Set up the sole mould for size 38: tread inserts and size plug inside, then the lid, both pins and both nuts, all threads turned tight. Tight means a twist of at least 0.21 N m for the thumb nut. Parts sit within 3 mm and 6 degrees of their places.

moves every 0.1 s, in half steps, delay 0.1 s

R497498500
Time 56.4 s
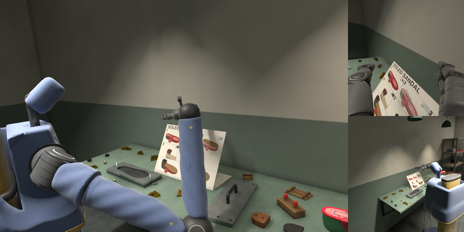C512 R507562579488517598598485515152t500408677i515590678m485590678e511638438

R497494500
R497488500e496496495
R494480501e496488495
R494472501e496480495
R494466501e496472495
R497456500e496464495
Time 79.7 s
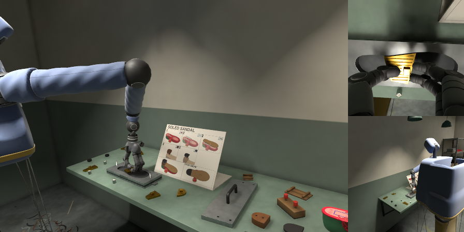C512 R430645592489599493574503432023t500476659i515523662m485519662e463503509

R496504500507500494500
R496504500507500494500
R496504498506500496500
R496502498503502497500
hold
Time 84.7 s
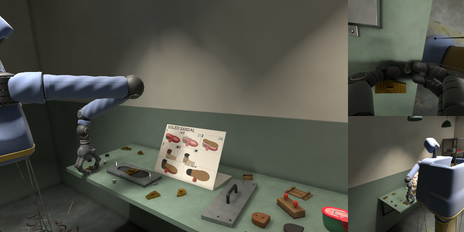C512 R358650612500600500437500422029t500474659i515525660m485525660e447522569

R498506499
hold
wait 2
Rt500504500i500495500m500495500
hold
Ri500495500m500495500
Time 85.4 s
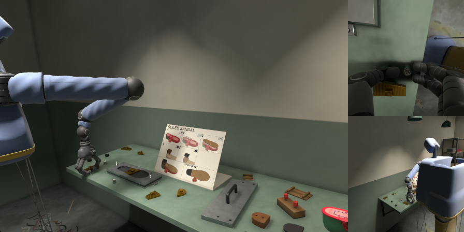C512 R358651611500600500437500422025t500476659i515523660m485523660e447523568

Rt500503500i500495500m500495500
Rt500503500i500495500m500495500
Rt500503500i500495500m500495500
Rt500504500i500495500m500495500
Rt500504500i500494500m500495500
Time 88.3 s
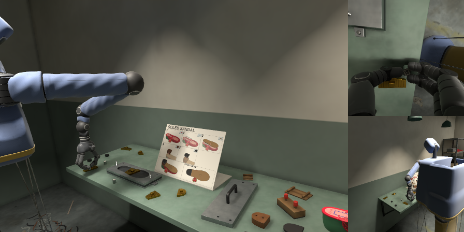C512 R359641611500600500436500423008t500482658i515513660m485513660e448513566

R566450484502514501500
R587456478500520500500
R598464476500524500500e540464386
R605474477502526501500e535472380
R607480476502526501500e533478374
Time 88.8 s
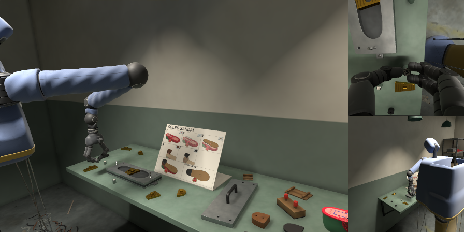C512 R380631606499600501425500434008t500482658i515513660m485513660e459503540

R606490473500528500500
R607492476500528500500
R603506476500524500500
R600506477503522499500
R589514479503518499500e505506421
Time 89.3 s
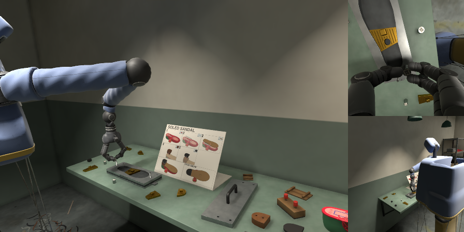C512 R408630600498600502412500453008t500482658i515513660m485513660e463503513

R574522483501512498500t500503499m500497498
R553530489501506498500
R535534491
R518534495
R505526498
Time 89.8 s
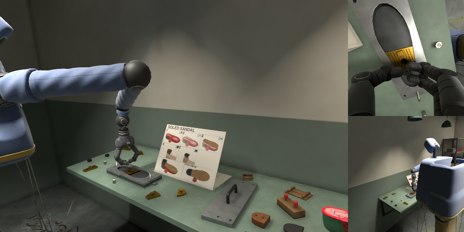C512 R424637597498600504408500460008t500482659i515513660m485513660e464507504

R496514498
R496502500t500502500
hold
hold
hold
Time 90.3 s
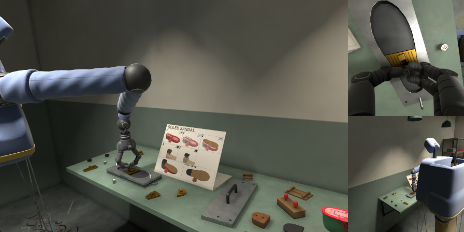C512 R424640596499600504408500460009t500482659i515513660m485513660e464508504

R497498501
hold
R497502501498500499500
R499506502
R499510502496500498500
R500510500
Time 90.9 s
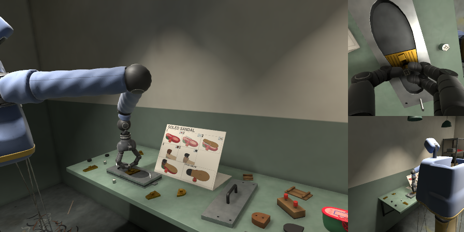C512 R425642597499600502408500460009t500482659i515513660m485513660e464509506

R498508499
R498506499
R496504498
R496502500
R497504501
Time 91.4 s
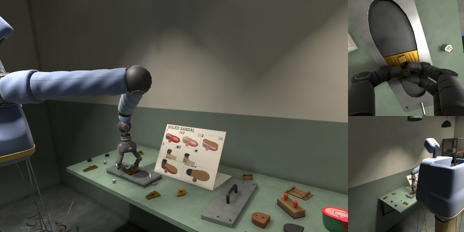C512 R425644597500600502408500460009t500482659i515513660m485513660e464510507

R497506501
R497508501
R497508501e503502503
hold
hold
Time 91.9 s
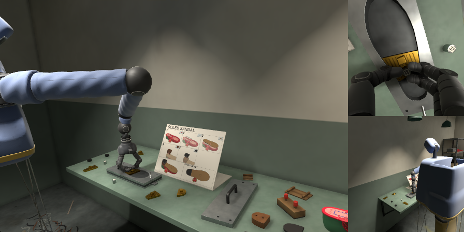C512 R425647597500600502408500460008t500482659i515513660m485513660e464511508

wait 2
Rt500502499i500498499m500498499
R498496499t500501500i500499500m500499500
Rt500499500i500501500m500501500
R497496501t500498500i500502500m500502500
Rt500496500i500504500m500504500
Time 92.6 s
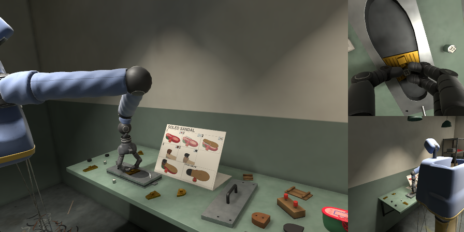C512 R425646597500600502408500460010t500481660i515514661m485513661e464511508

Rt500495500i500505500m500505500
Rt500493500i500510500m500510500
Rt500496499
hold
hold
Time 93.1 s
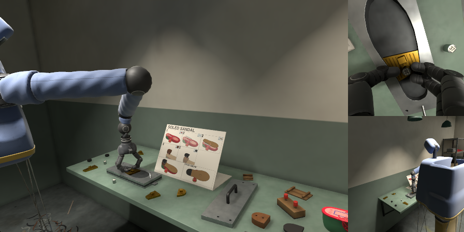C512 R425646597500600502408500460027t500474659i515523661m485523660e464511508

R496474498
R488452497500504500500
R460442497503518497500
R429450497508534493500
R411462504514548489500
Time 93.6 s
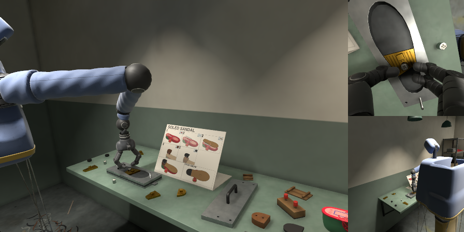C512 R420638596501600504405502468028t500474659i515525661m485524660e464507506

R408472513518556490500e500504539
R412482520520562494500e499510550
R418488527521566498500
R421492530517568506500
R424492532515568511500e492514567
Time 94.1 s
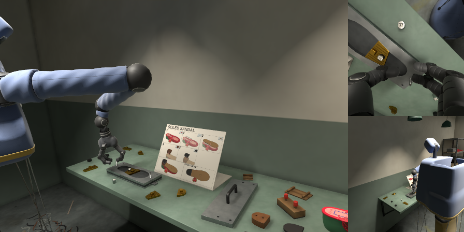C512 R398632601512598516403508522028t500474659i515525661m485524660e462510522

R427494535511568514500
R429496536510568516500
R430498539508568517500
R429500540503566517500e478494587
R429502545496566518500
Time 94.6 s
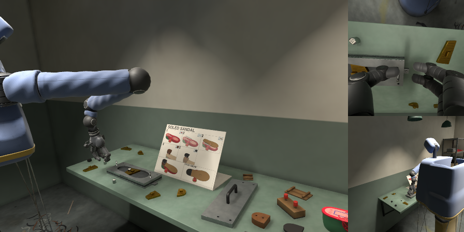C512 R380632610510598518433493574028t500474659i515525661m485524660e457512545

R428504549491566520500e463476597
R428508549485562518500
R429508549484556515500e457488595
R431518546484548510500
R436520544489538506500e452498586
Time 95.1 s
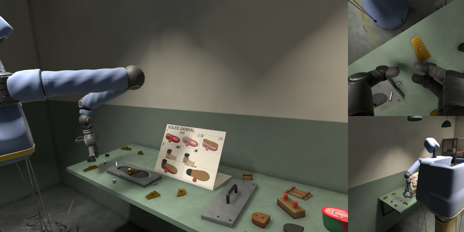C512 R362635622502600505483496598028t500474659i515525661m485524660e445509572

R446528533492524503500e461510566
R462532522e476522539
R479536508e492532514
R492528503
R499516502
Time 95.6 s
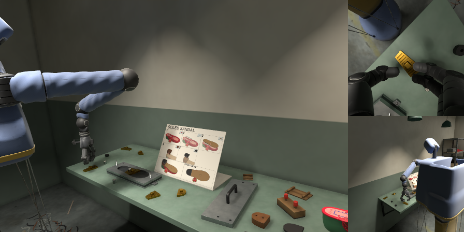C512 R352643628500600499497501600028t500474659i515525661m485524660e438513583

hold
hold
hold
hold
R496508498
R497518497
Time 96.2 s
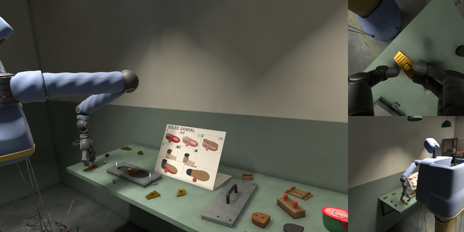C512 R352644628500600500497500600028t500474659i515525661m485524660e438515583

R497524497
R496524498
R496522500
R497516501
hold
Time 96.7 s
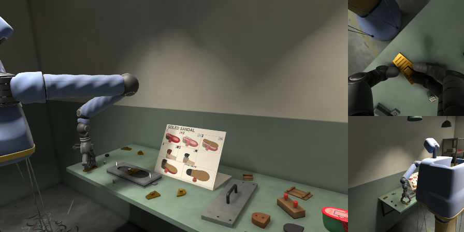C512 R352651628500600500497500600028t500474659i515525661m485524660e438520583

R498500499
hold
hold
Rt500506500i500495500m500495500
hold
Ri500495500m500495500
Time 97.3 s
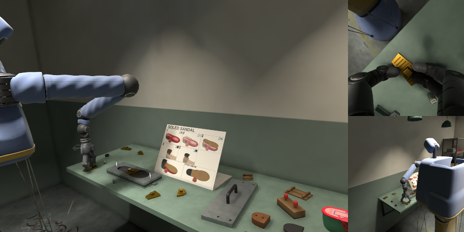C512 R352651628500600500497500600021t500478659i515521660m485521660e438520583

Rt500503500i500495500m500495500
Rt500502500i500495500m500495500
Rt500503500i500495500m500495500
Rt500503500i500495500m500495500
Rt500499500i500495500m500501500
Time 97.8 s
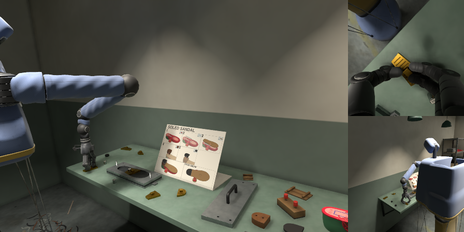C512 R352651628500600500497500600011t500481659i515515660m485516660e438520583

Ri500495500m500501500
Ri500495500
Rt500504498i500498499m500496499
Rt500512494i500494496m500491496
Rt500517490i500490493m500487493
Rt500513493i500492495m500490495
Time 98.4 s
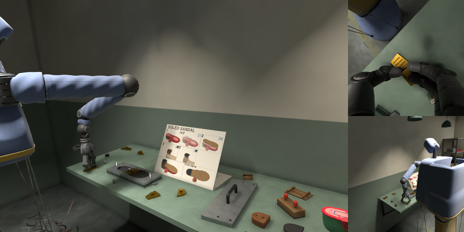C512 R352651628500600500497500600009t500482658i515511660m485515660e438520583

R497494501i500491495m500489495
R497488501
R497478501t500512494
R497472501
R497468501t500513493i500489493m500486492
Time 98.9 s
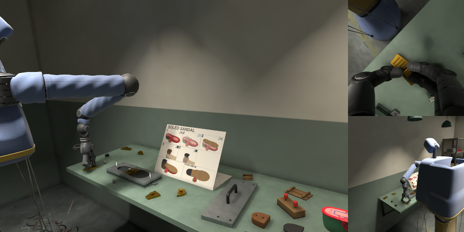C512 R352649628500600500497500600008t500483658i515511660m485515661e438518583

R496470498t500514492i500487492m500485491
R496476498t500516491i500486491m500483490e504484495
Re503488497
hold
hold
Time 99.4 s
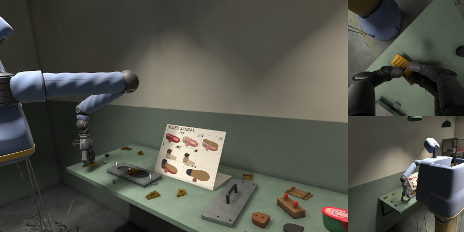C512 R352644628500600500497500600007t500484658i515511660m485516661e439514583

hold
hold
R502478490500494500500
R512460479500486500500
R525454465500472500500
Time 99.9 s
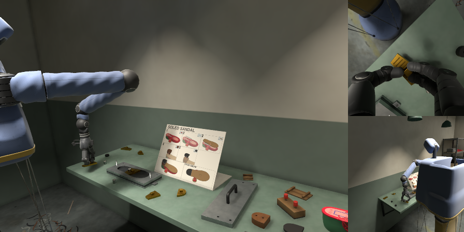C512 R353640626500600500492500600007t500484658i515511661m485516661e440511581

R534460458499458502500e529458450
R543468458497450501500e532462444
R544474461498448499500e533464442
R542480464498446499500e530472443
R542484471497446501500e527474444
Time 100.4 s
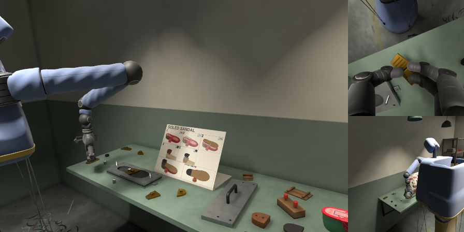C512 R364633615500600499451501587007t500484658i515511661m485516661e448502567

R541486472497446501500e524474447
R542484475498446499500t500515492m500482489
R539488476498446499500
R540488479499446502500
R540490481499446502500e519480447
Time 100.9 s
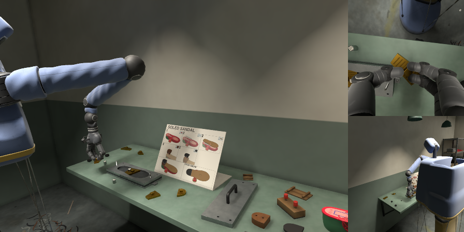C512 R376631609500600498416501554007t500484658i515511661m485516661e453496555

R539492481497446501500
R539492482498446499500
R539492482500446500500
R539492482499446502500
R539492482497446501500e510486458
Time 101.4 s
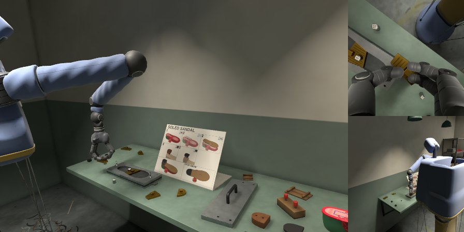C512 R386630604500600497400500508007t500484658i515511661m485516661e457492544

R539494482497446501500e509482460
R538494484499446502500e507482459
R540494485499446502500e508486458
R541494483499446502500e509490456
R542494484499446502500e509490456
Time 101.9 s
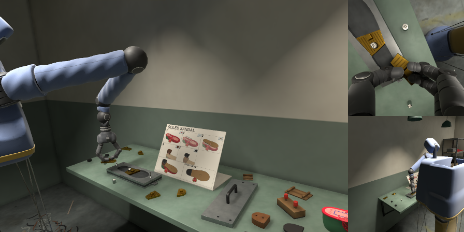C512 R397629600500600496408499460007t500484658i515511661m485516661e459488534

R542496486499446502500e507488459
R542498486499446502500t500514493i500486490m500482488e510502454
R543496487499446502500e513526442
R547498484499446502500e513526442
R548500482499446502500e506510452
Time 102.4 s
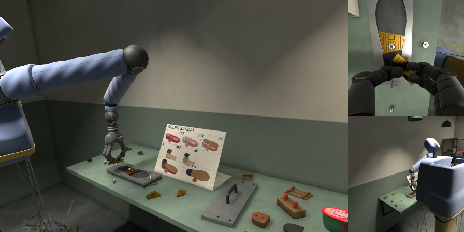C512 R410630595500600495438496422007t500484658i515511660m485515661e461490522

R551498484499446502500e504494458
R552502482499446502500e506514448
R557502482499448502500e509530441
R559508481499450502500
R562512480499456502500
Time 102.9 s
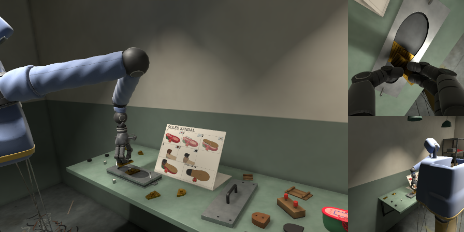C512 R425631591500600495481495402007t500484658i515511660m485515661e463493510

R558516482497466501500
R547524484498480499500
R534530487e504538471
R515530491e505544474
R503522497m500481487e503542488
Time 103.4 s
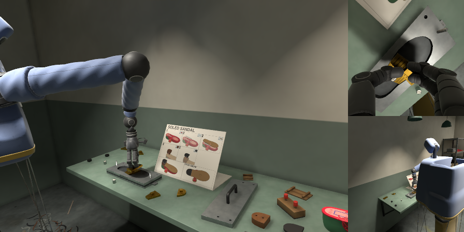C512 R436639587500600494497494400007t500484658i515511660m485515661e463499503

R497510501
hold
hold
hold
hold
hold
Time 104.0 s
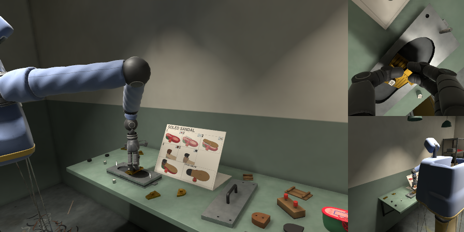C512 R436641587501600494497494400007t500484658i515511660m485515661e464501503

hold
hold
R497494501
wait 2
Rt500513494i500485490m500481486
hold
R498496499502500501500
R498498499505498498500
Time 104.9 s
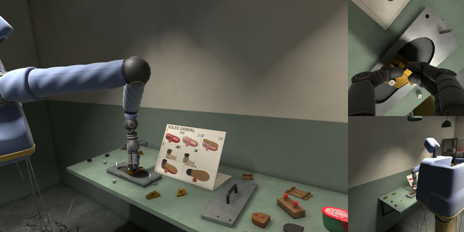C512 R436641587501600495497495400007t500483658i515511660m485515661e464501502

R498500499508498497500
R498500499508498497500
R498500499508500497500
R498500499505500498500
R498502499
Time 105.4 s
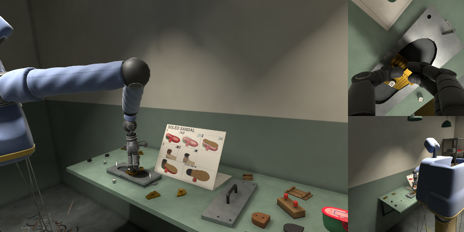C512 R437642587503600501498501400007t500483658i515511660m485515661e463503497

R497504501501500498500
R496504500
R494500499
R495496498
R495496498
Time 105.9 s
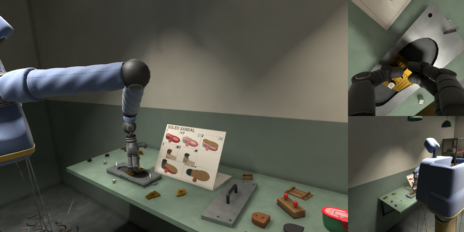C512 R436643587504600501498501400007t500483658i515511660m485515661e463504497

R496498498
R496500500499500502500
R497502501497500503500
R497504501496500505500
R499506502494500504500
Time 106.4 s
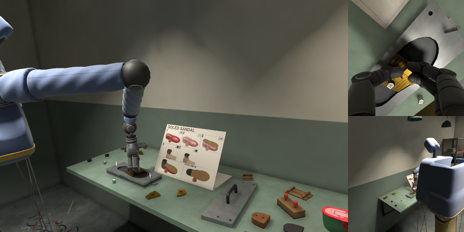C512 R436645587502600500498500400007t500483658i515511660m485515661e464505498

R499504502494500504500
R498502504494500504500
R498502504497500503500
R497500501497500503500
R497498501
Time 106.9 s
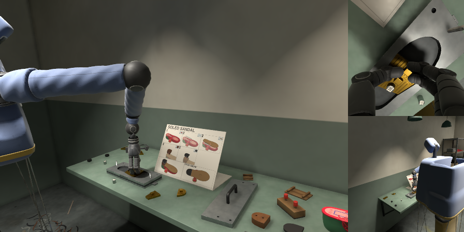C512 R436647587498600495498495400007t500483659i515511660m485515661e464506502

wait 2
Rt500510496i500489492m500485490
Rt500503499i500496498m500495497
Rt500499500i500501500m500501500
Rt500498500i500502500m500502500
Rt500496500i500504500m500504500
Rt500495500i500505500m500504500
Rt500490501i500514500m500509500
